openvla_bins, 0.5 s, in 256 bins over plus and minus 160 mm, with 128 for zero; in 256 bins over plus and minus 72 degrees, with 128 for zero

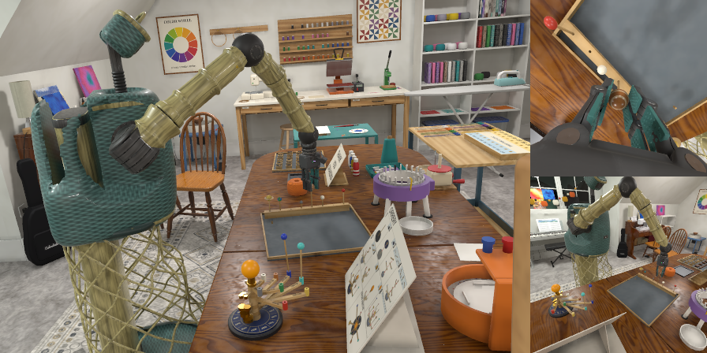R 203 39 1903, 8 95 32, -82 24 -52, 28. Base. Camera 1560, -8 -94 -32

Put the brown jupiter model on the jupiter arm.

113 65 72 128 128 128 0 128 128 128
